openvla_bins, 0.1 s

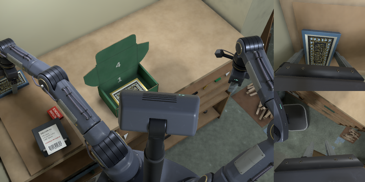R 375 -25 1219, 1 55 84, 38 -78 51, 38. L -605 -38 1483, -21 66 73, 56 69 -46, 106. Base. Camera 1239, -1 -55 -83

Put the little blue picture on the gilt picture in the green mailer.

128 128 128 128 128 128 89 128 128 128 128 128 128 239 128 128 128
